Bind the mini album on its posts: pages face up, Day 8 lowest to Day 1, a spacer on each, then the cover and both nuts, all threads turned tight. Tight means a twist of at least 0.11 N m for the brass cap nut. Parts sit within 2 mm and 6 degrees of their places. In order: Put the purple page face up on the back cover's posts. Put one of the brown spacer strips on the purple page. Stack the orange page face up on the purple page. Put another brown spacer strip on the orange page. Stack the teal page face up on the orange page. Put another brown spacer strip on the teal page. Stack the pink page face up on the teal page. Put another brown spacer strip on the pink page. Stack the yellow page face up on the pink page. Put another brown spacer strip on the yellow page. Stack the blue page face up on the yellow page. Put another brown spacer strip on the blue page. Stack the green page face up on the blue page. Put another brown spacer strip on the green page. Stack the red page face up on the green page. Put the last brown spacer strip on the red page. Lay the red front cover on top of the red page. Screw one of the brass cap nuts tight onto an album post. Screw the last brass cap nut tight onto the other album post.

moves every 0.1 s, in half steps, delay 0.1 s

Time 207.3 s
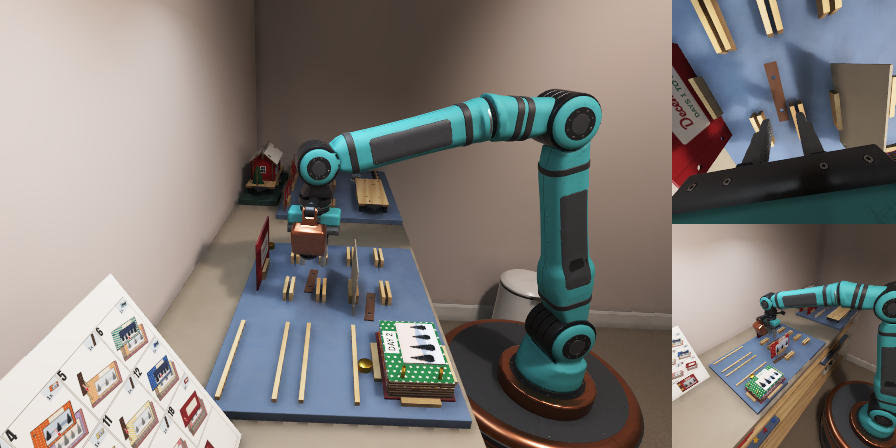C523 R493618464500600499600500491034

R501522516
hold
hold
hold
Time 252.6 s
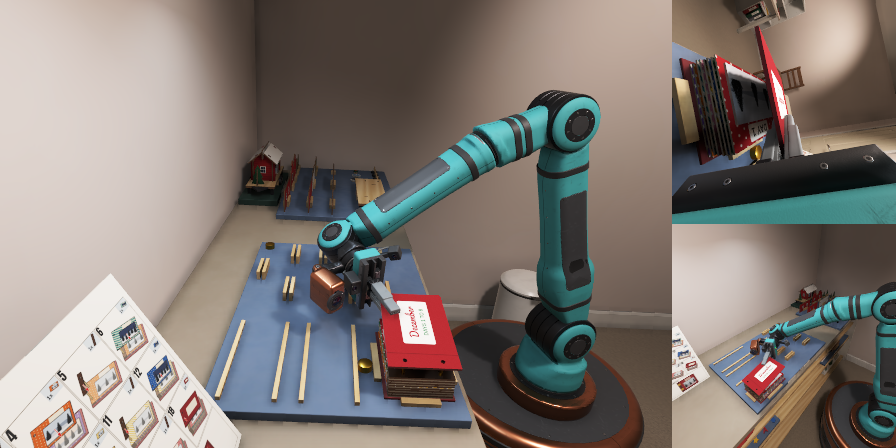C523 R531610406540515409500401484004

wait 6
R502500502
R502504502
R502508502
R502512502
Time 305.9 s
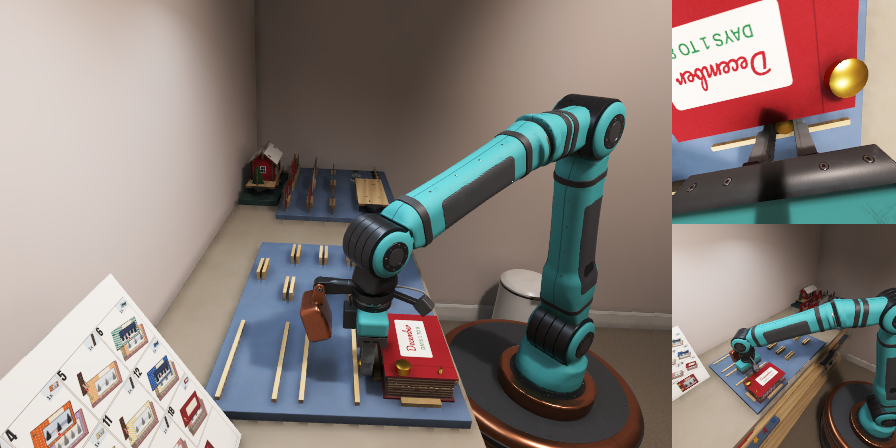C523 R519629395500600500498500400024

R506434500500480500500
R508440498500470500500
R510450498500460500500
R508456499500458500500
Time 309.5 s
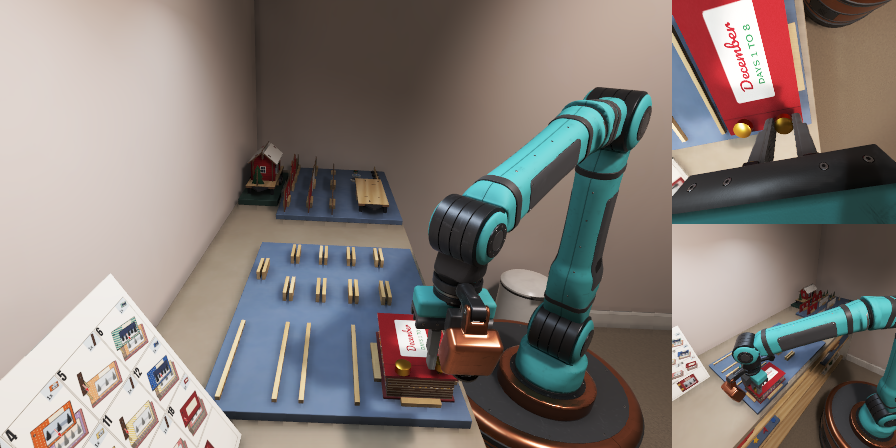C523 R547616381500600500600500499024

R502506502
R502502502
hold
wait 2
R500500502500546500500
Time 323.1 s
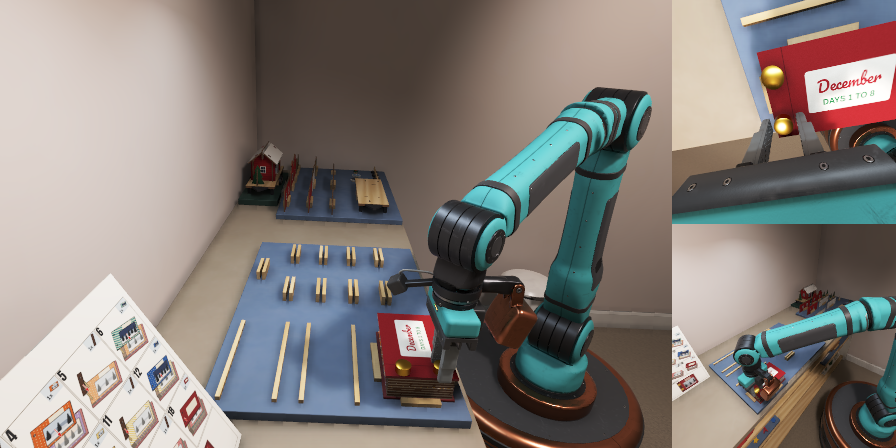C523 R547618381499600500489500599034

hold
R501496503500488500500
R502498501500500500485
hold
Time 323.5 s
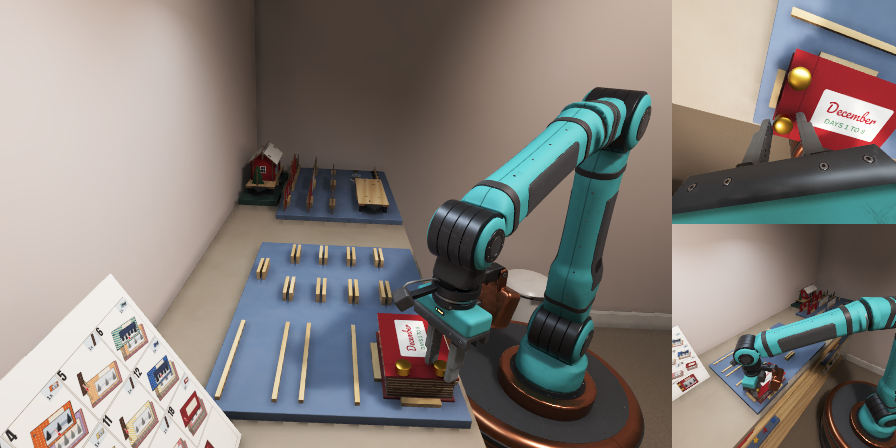C523 R547618381500600500451500587034

R502498501500500500500
hold
R501496503500508500500
R501496503500546500492
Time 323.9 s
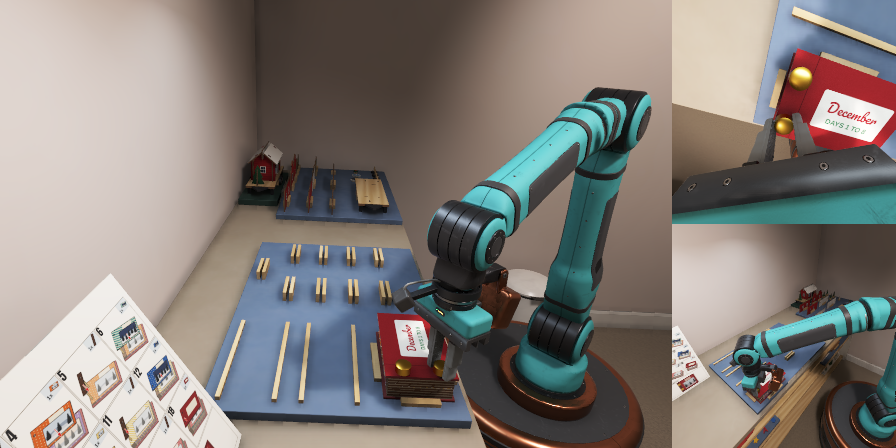C523 R547618381500600500452500587024

R501496503500590500500
R501496503500622500500
R501496502500632500500
R502496502500636500500
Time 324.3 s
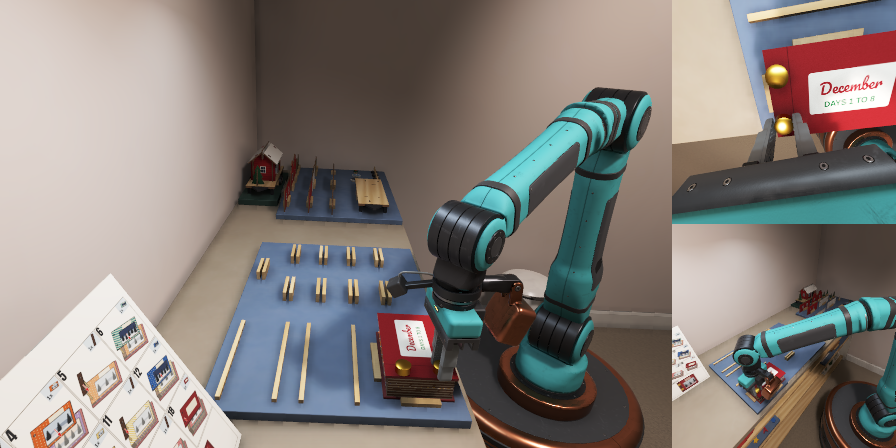C523 R547618381500600500503500600024

R502496502500636500500
R501496504500636500500
R502496503500634500500
R503496503500634500500
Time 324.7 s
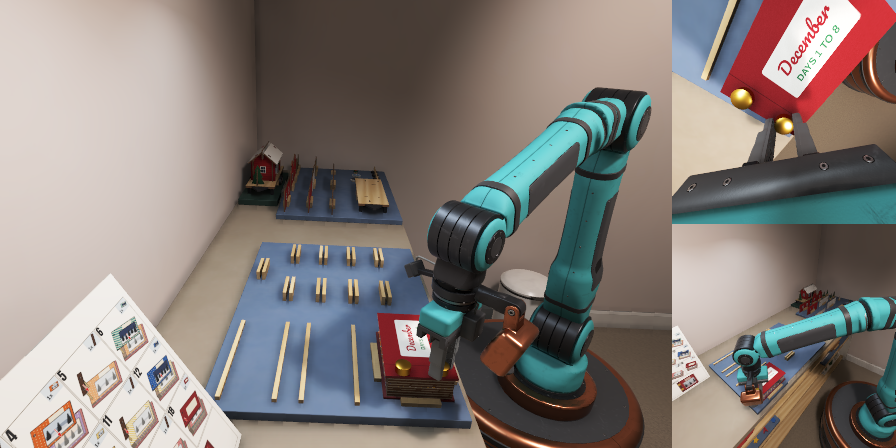C523 R547618381500600500576500565024

R501496503500634500500
R501496503500636500500
R502496502500636500500
R502496502500636500500
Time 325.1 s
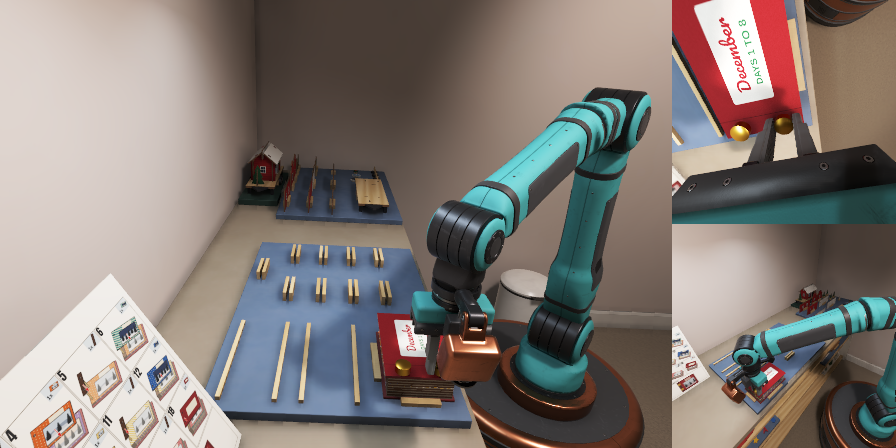C523 R546618381500600500599500488024

R503496503500634500500
R502496504500634500500
R502496503500634500500
R501496501500636500500
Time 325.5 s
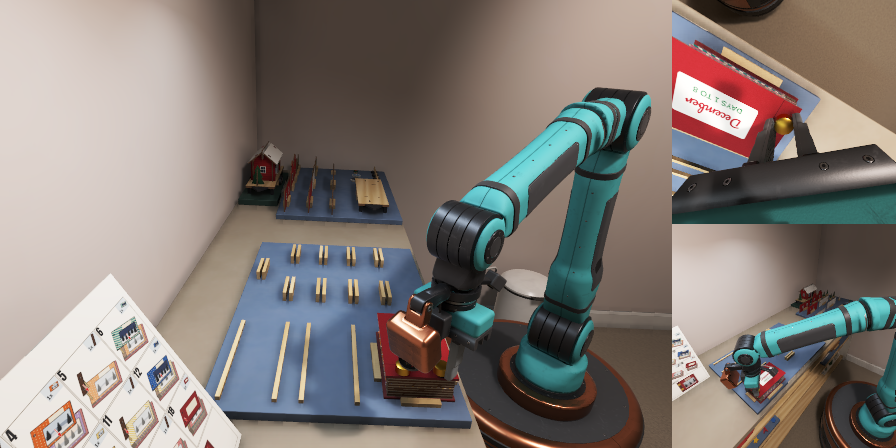C523 R547618381500600500559500419024

R501496503500636500500
R501496503500636500500
R502496502500634500500
R502496502500634500500
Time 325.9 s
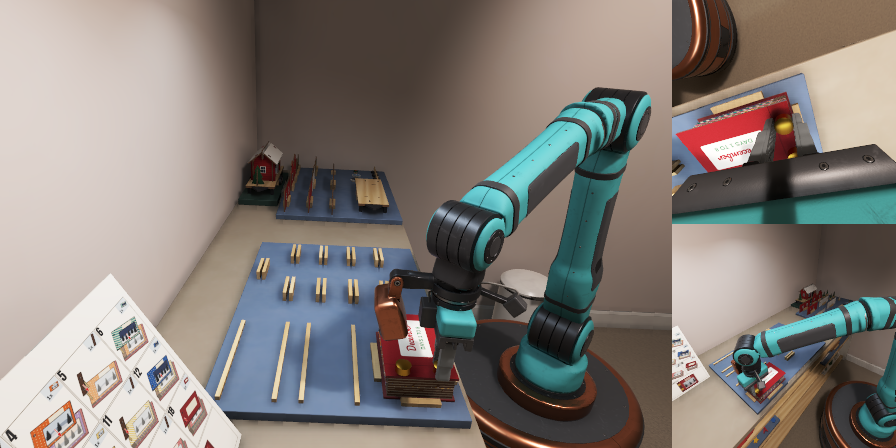C523 R547618381500600499480500402024

R501496502500634500500
R501496502500636500500
R501496502500636500500
R502496501500634500500
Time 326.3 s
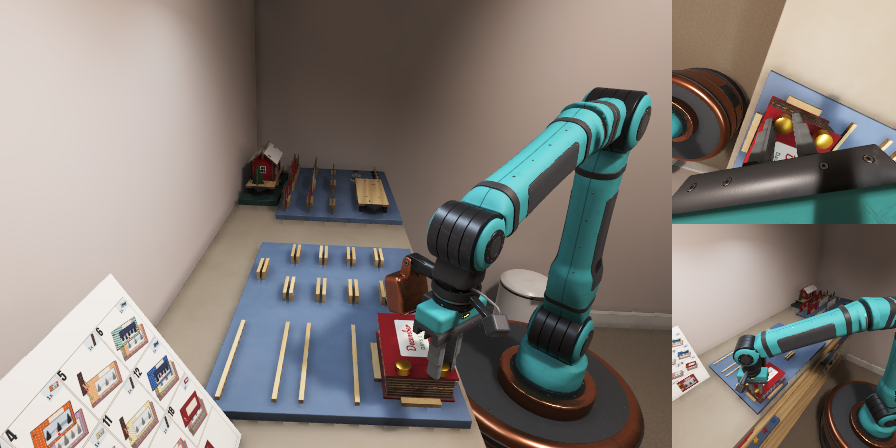C523 R547618381500600499414500449024

R501496503500634500500
R501496502500634500500
R502496502500628500500
R502496502500590500500
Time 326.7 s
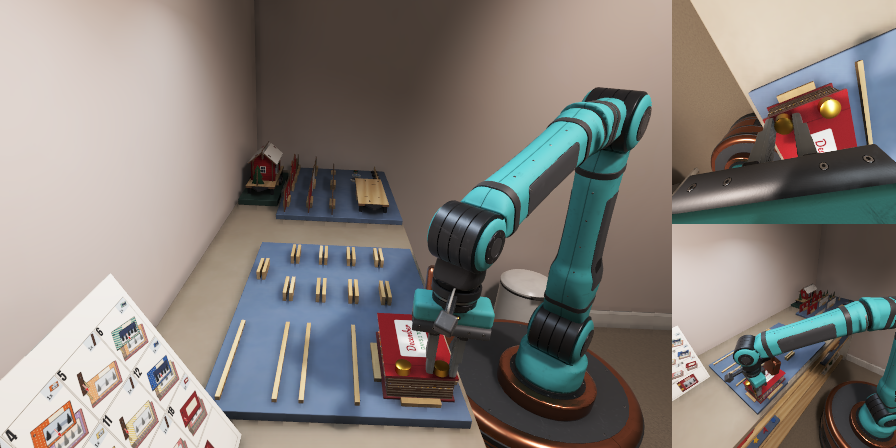C523 R547618381500600500404500528024

hold
hold
R501496502500502500500
hold
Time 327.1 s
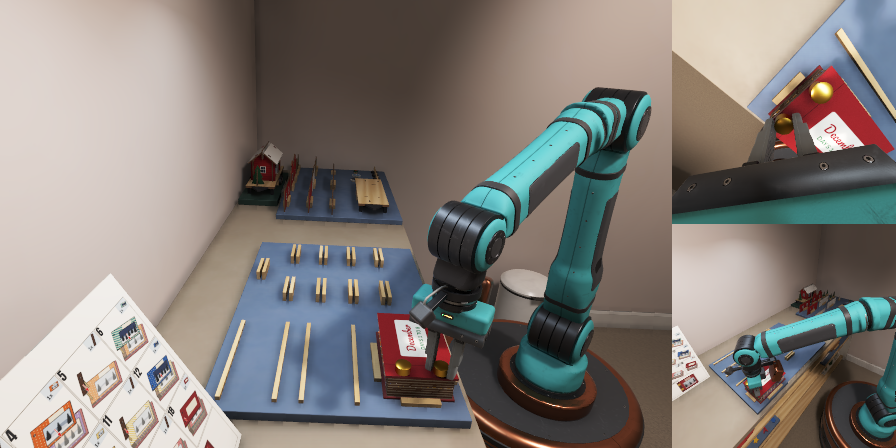C523 R547618381500600500416500555024

R501496502500500500510
hold
hold
hold
R502496503500492500500
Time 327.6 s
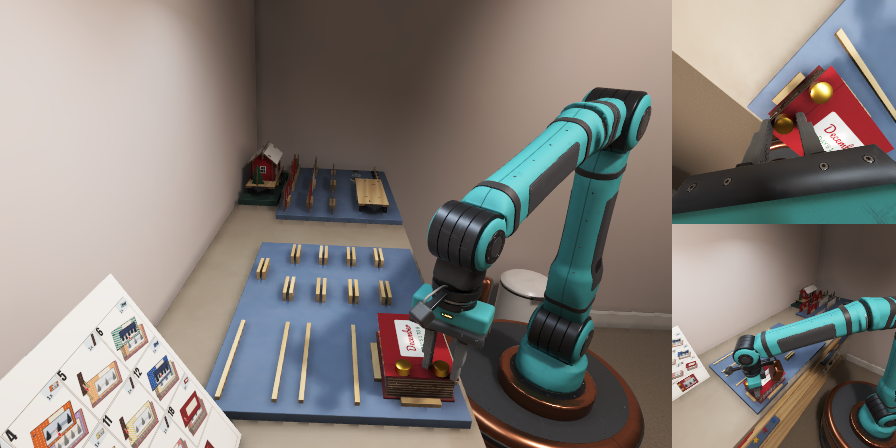C523 R547618381500600500416500555034

R502496503500454500500
R502496503500410500500
R501498502500380500500
R501498502500368500500
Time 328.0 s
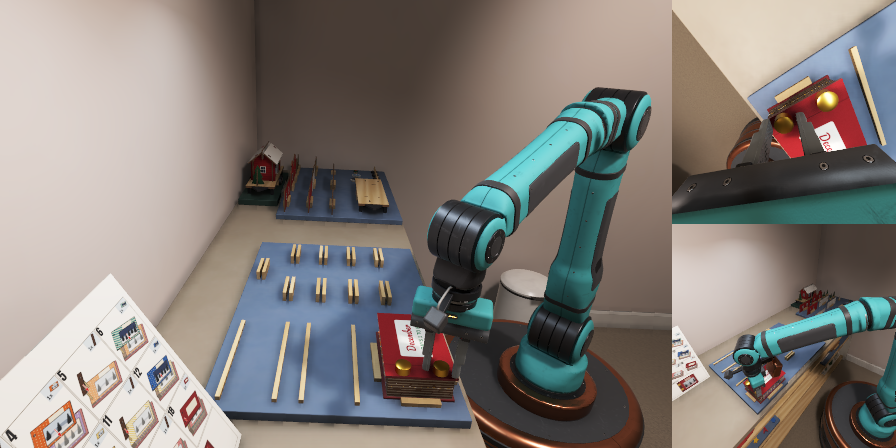C523 R547618381500600500403500524034

R502498502500366500500
R502496502500364500500
R502496501499364502500
R502498501499366502500
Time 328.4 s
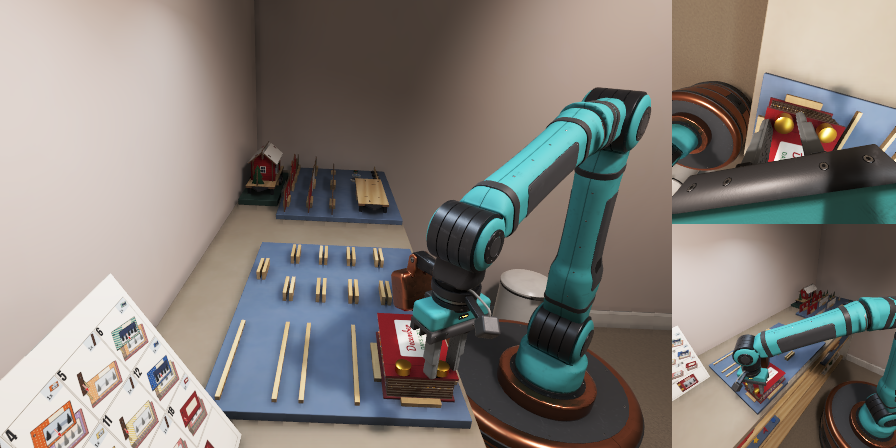C523 R547618381500600500416500445034

R502498501499366502500
R503498503500366500500
R502496504500364500500
R502496501500364500500
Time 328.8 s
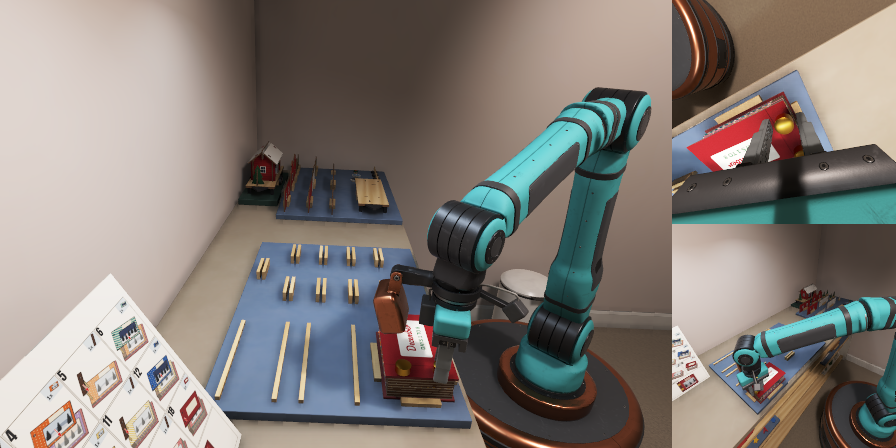C523 R547618381500600500483500401034

R502496502500366500500
R502498502500366500500
R501498503500366500500
R501498503498364499500
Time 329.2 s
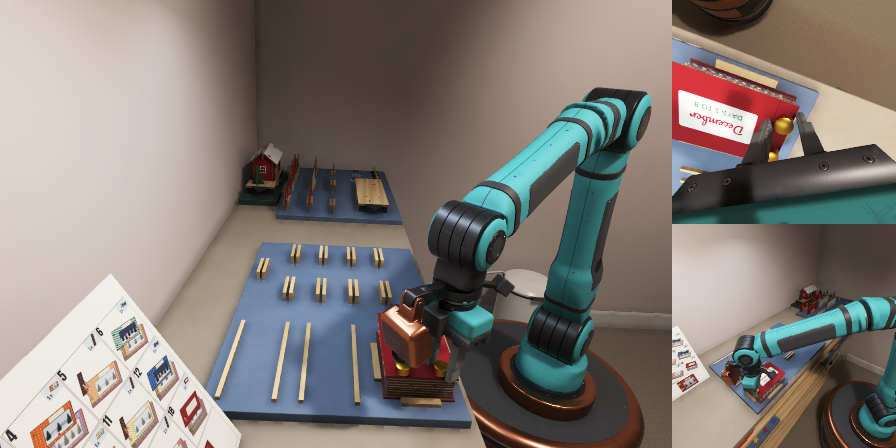C523 R547618381500600501562501421034

R501496501499364499500
R501496502500366500500
R501496502500366500500
R500498502500366500500
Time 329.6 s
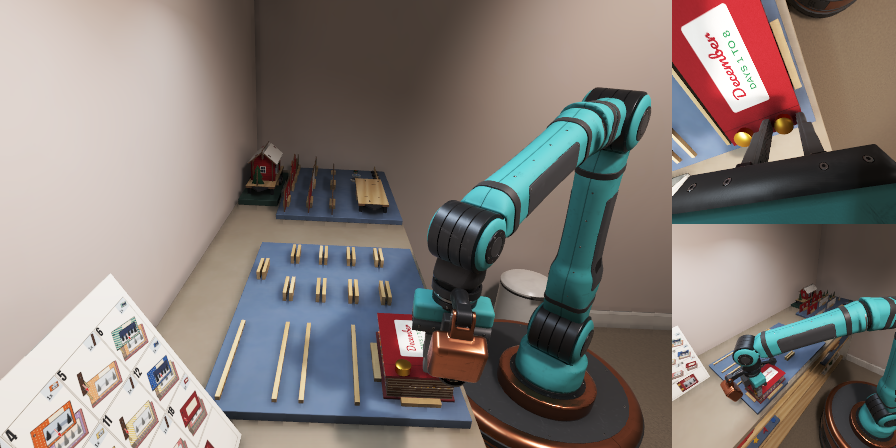C523 R547618381500600500600500492034

R502498502500364500500
R501498502500364500500
R502496501500366500500
R502496501500366500500
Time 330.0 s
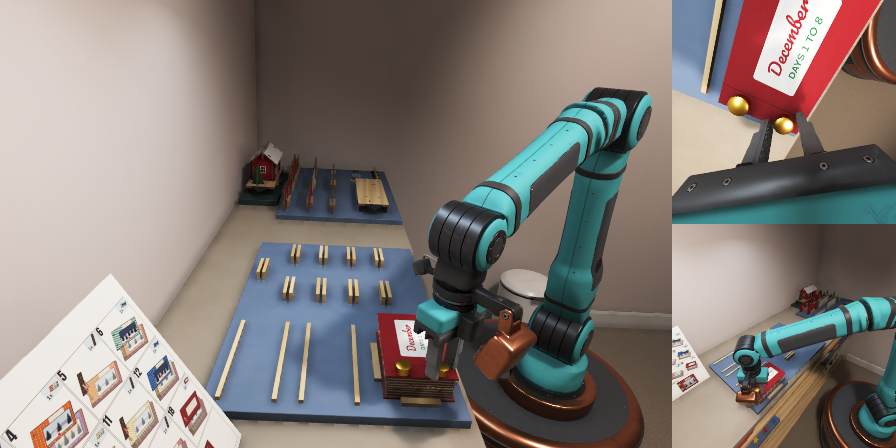C523 R547618381499600500573500568034

R501496502500366500500
R502498503500364500500
R501498502502366499500
R502498502502372500500
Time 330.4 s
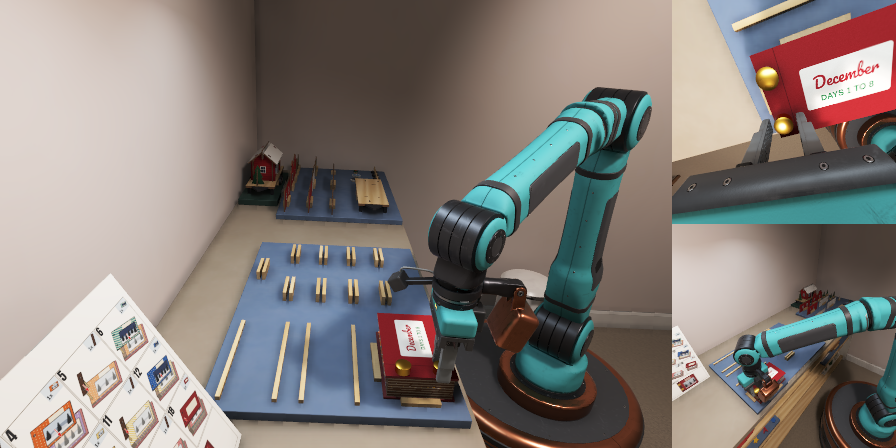C523 R547618381499600499499501600034

R502496500500412500500
R501496503500454500500
hold
R501498503500498500485
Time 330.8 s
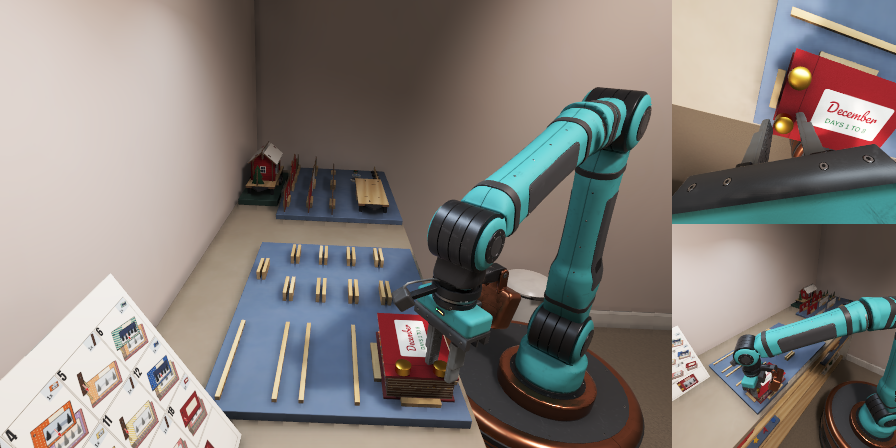C523 R547618381500600500451500587034

hold
hold
hold
R502496501500508500500
R502496501500546500493
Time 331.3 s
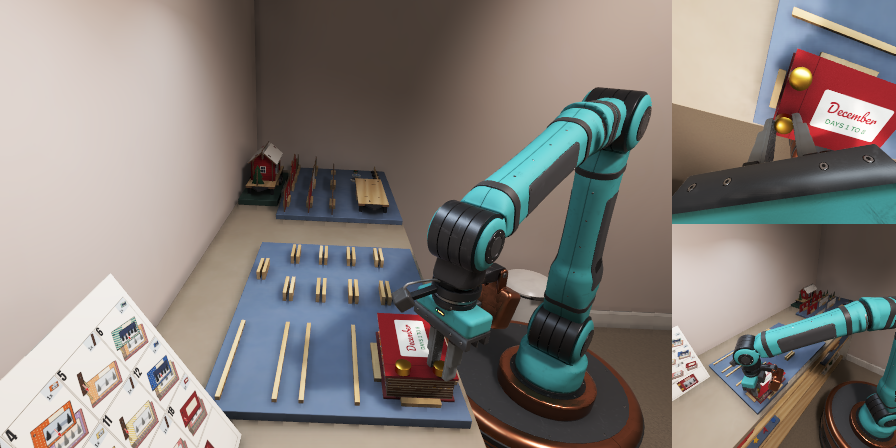C523 R547618381500600500451500587024

R502496501500590500504
R501496503500622500500
R501496502500632500500
R502496502500634500500
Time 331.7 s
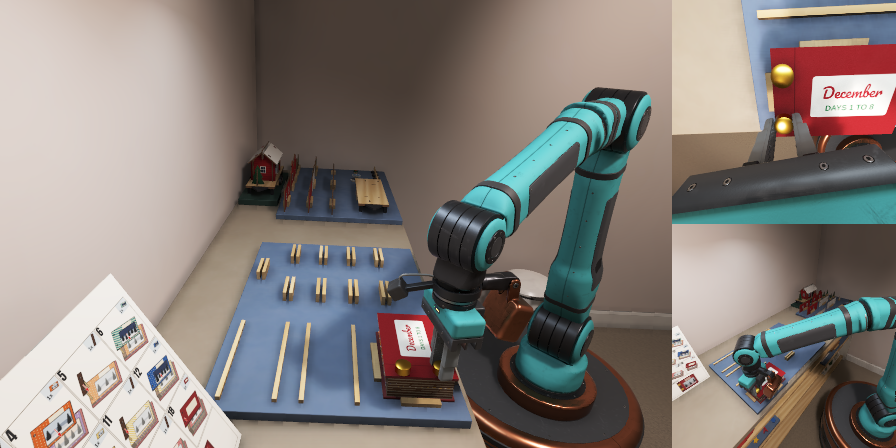C523 R547618381500600500493500600024

R502496502500636500500
R501496504498636501500
R502496503498636501500
R503496503500634500500
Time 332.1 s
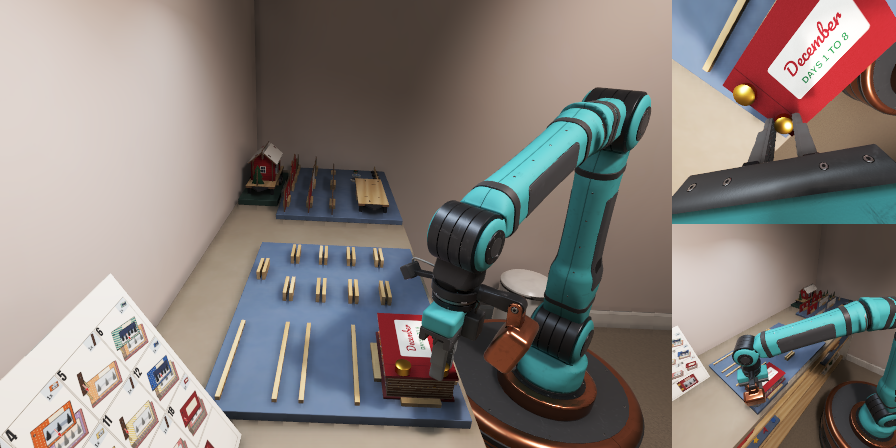C523 R547618381500600500569500573024

R501496503500634500500
R501496503500634500500
R502496502500636502500
R502496502500636502500
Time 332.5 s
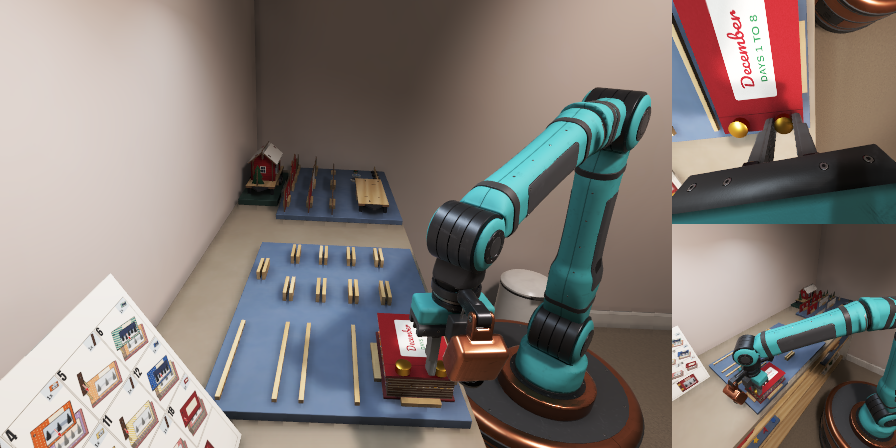C523 R547618381500600500600500499024

R502496502500636500500
R501496502500634500500
R502496503500634500500
R501496501500634500500
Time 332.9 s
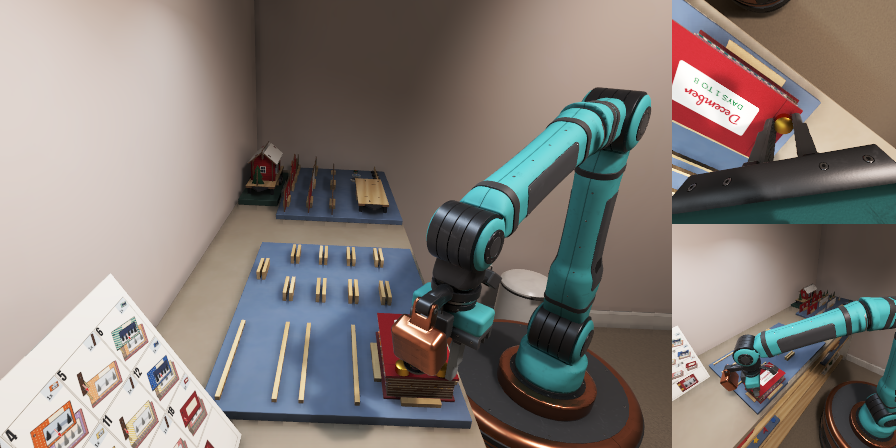C523 R547618381500600500567500425024

R501496503500636500500
R501496503500636500500
R502496502500636500500
R502496502500634500500
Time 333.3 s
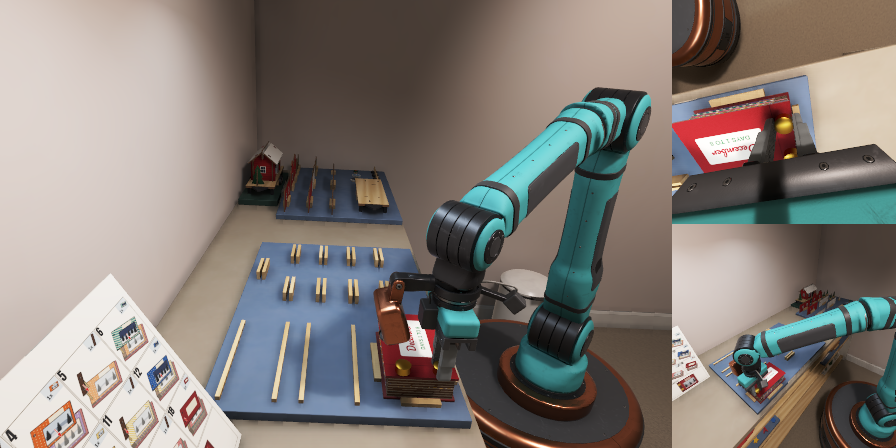C523 R546618381500600500490500401024

R503496501500634500500
R501496502500634500500
R501496502500636500500
R502496501500636500500
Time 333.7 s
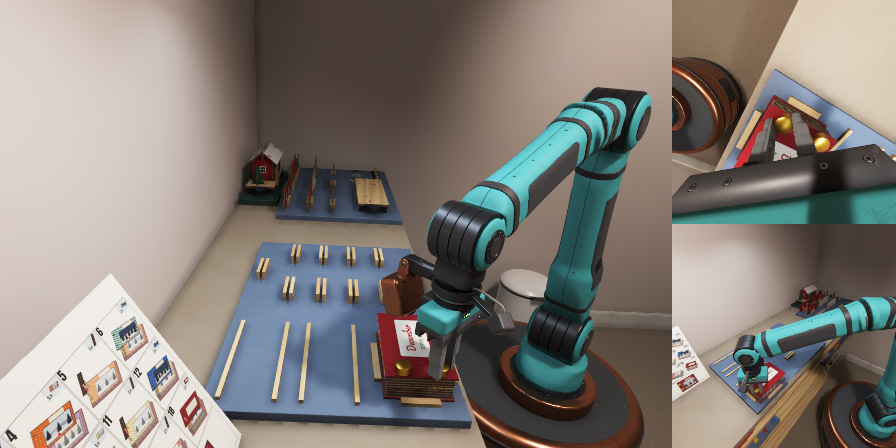C523 R547618381500600500420500440024

R501496503500634500500
R501496502500634500500
R502496502500628500500
R502496502500590500500
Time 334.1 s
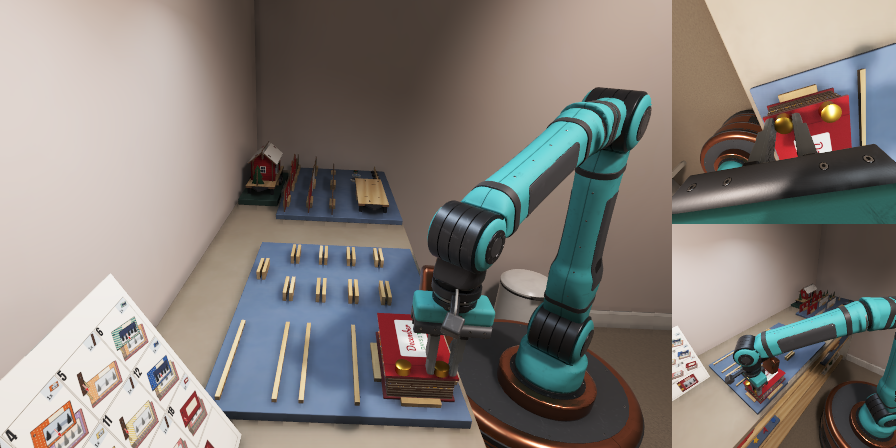C523 R547618381500600500402500518024

hold
hold
R501496502500502500500
hold
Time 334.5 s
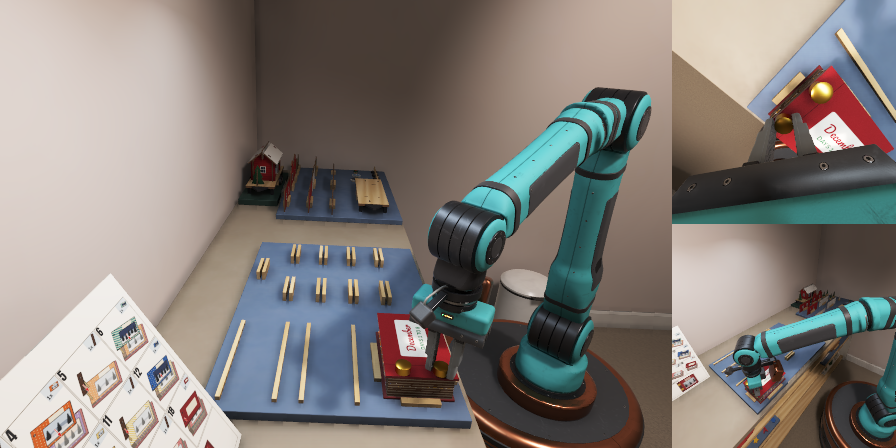C523 R547618381500600500416500554024

R501496502500500500510
hold
hold
hold
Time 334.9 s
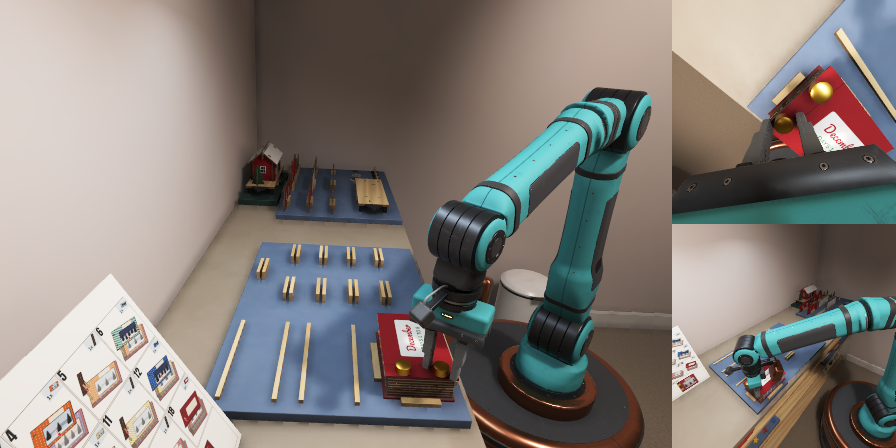C523 R547618381500600500416500555034

R502496503500494500500
R502496503500456500500
R501496502500412500500
R501498502500380500500
R503498501500368500500
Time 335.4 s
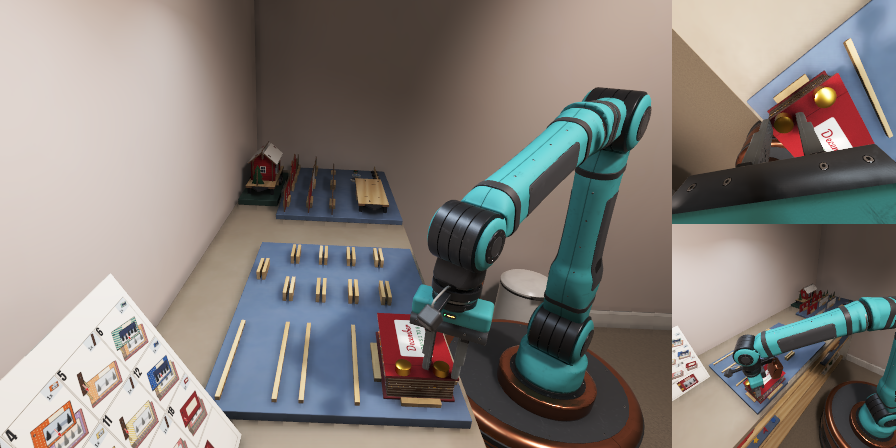C523 R547618381500600500406500534034

R502498502500366500500
R502496502500366500500
R501496502500368500500
R501498503500368500500
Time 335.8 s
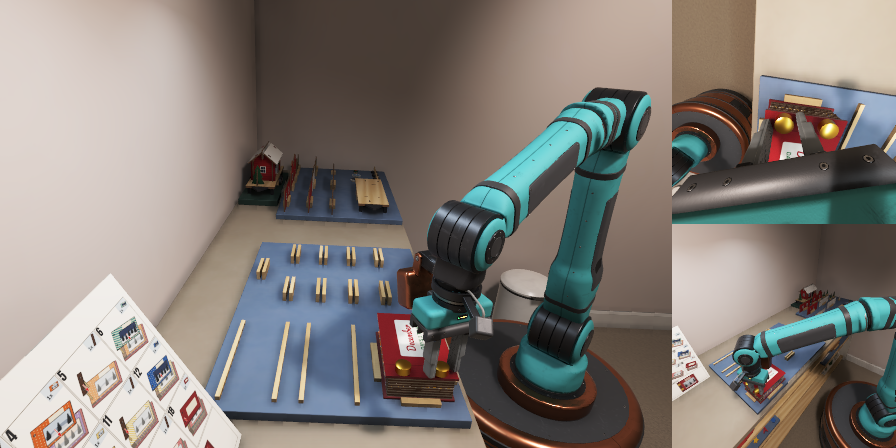C523 R547618381500600500411500455034

R502498501499368502500
R501498502498366501500
R503496501498366501500
R503496503500368500500
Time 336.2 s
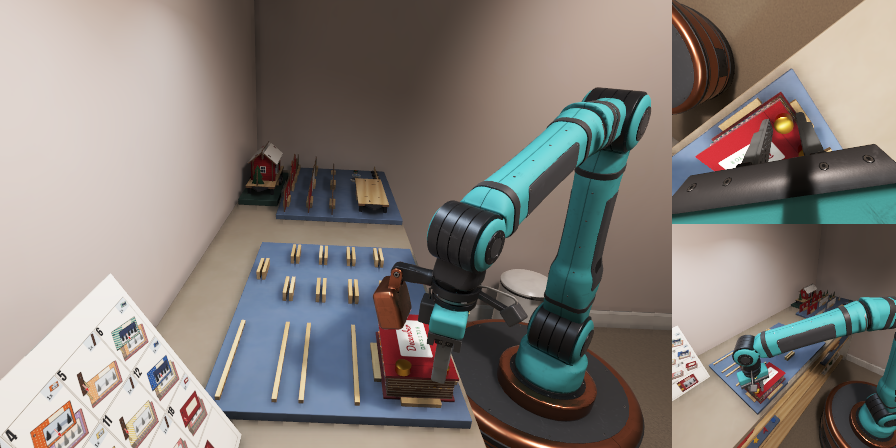C523 R546618381500600500471500404034

R502496502500368500500
R502496502500368500500
R501498503500366500500
R501498503500366500500
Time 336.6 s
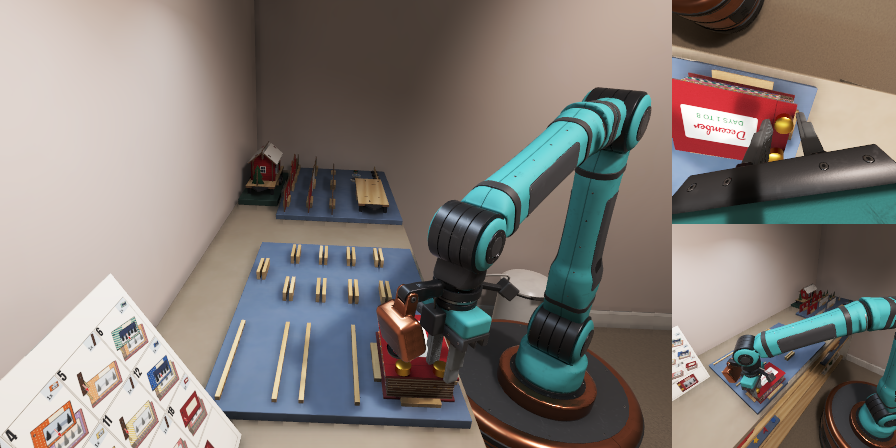C523 R547618381500600500550500413034

R500498503500368500500
R501496502499368498500
R501496502499368498500
R502496501500366500500
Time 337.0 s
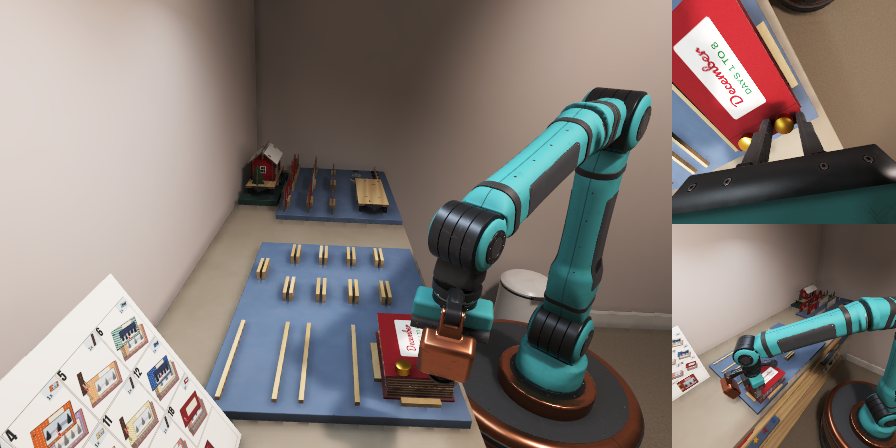C523 R547618381500600500597500477034

R502498502500366500500
R502498502500368500500
R501498503500368500500
R502498501500374500500
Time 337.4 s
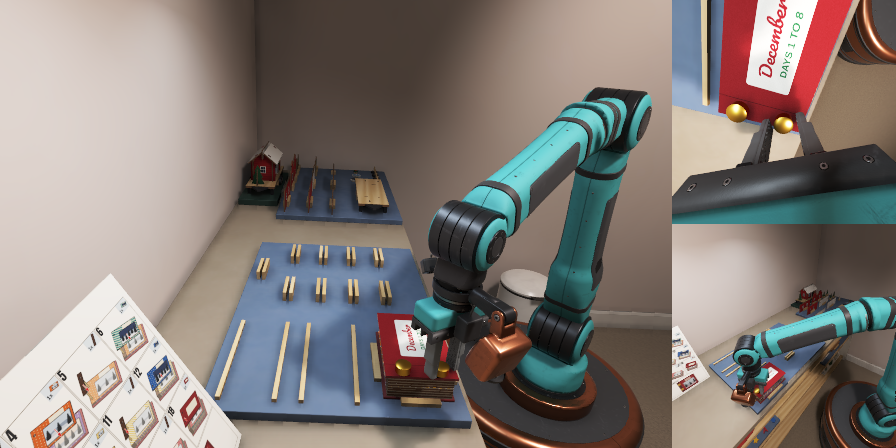C523 R547618381500600500583500555034

R501496501500412500500
R501496502500456500500
hold
R501498502500498500480
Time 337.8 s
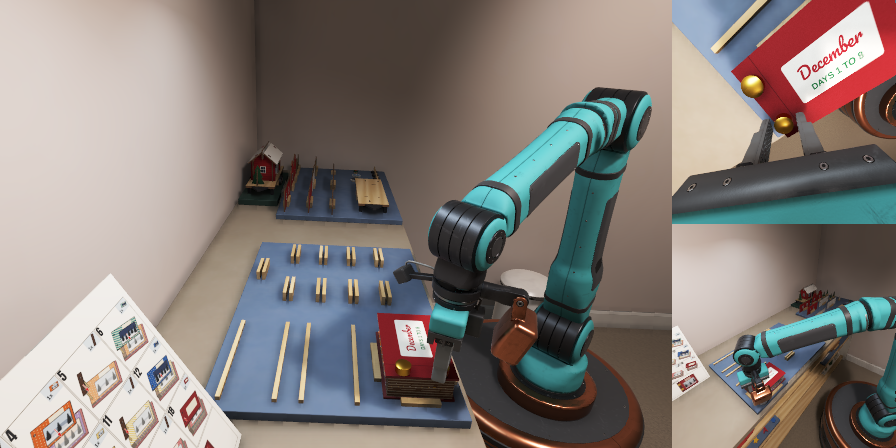C523 R547618381499600500539500592034

hold
hold
hold
R503496501500508500500
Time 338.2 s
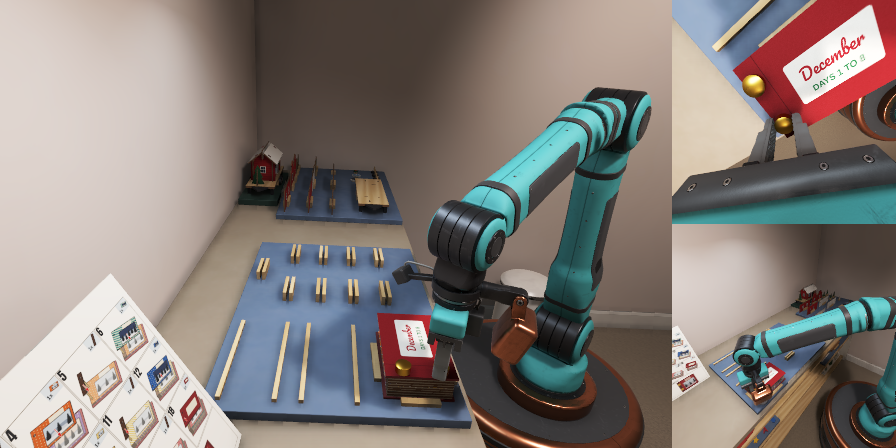C523 R546618381500600500538500592024

R503496501500546500500
R503496501500590500500
R501496502500620500500
R502496503500630500500
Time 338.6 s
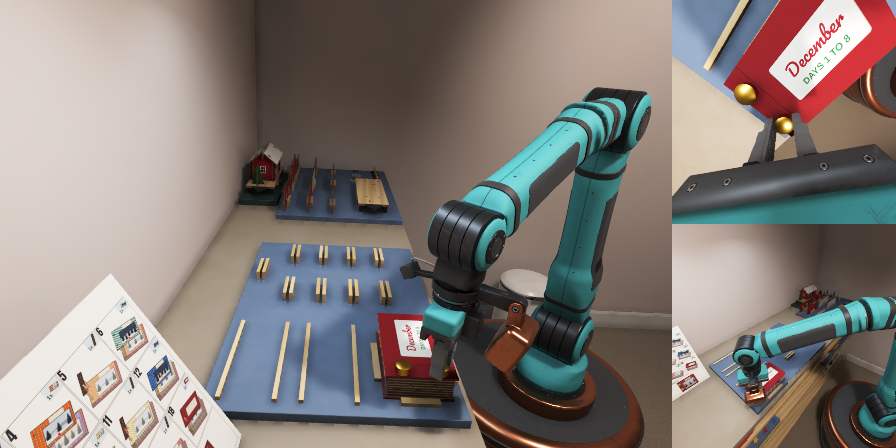C523 R546618381500600500566500575024

R503496503500634500500
R502496504498634499500
R501496503498634499500
R502496502500634500500
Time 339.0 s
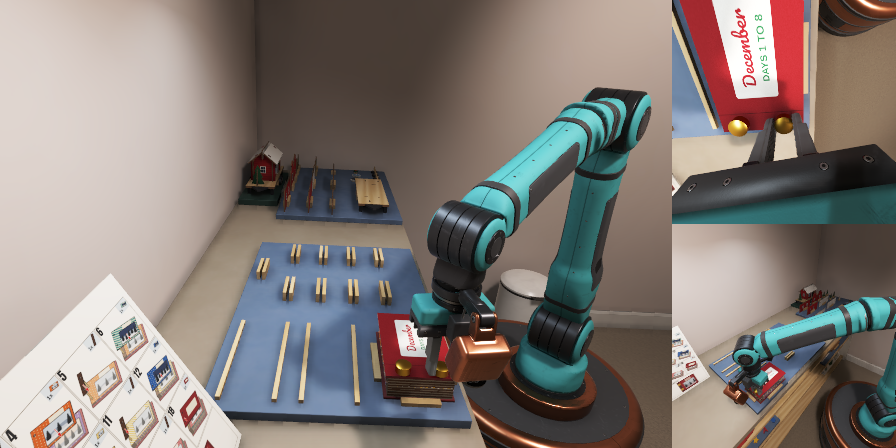C523 R547618381500600500600500503024

R502496502500634500500
R501496502501634502500
R501496502501634502500
R501496502500634500500
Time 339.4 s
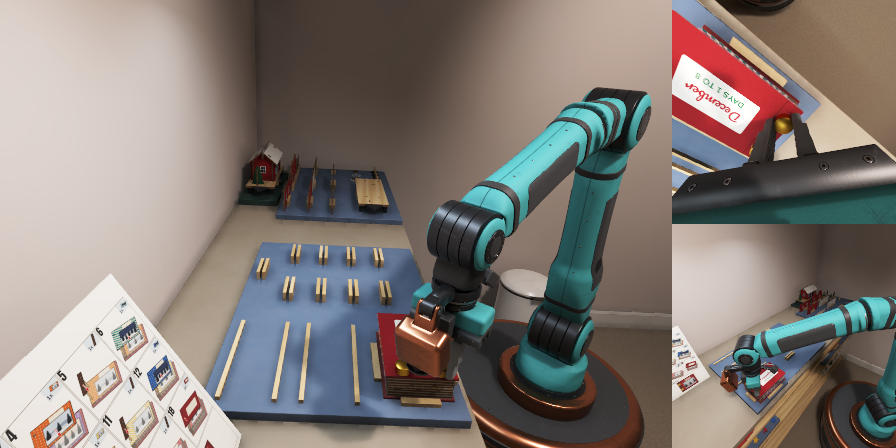C523 R547618381500600500570500429024

R502496501500634500500
R501496503500632500500
R501496502500632500500
R502496502500634500500
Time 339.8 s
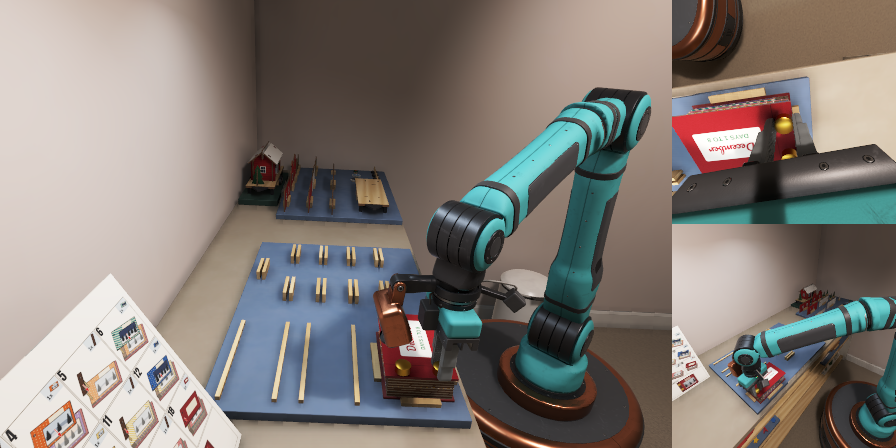C523 R547618381500600500496500400024

R503496504500634500500
R501496504500630500500
R502496503500608500500
R500496503500584500500
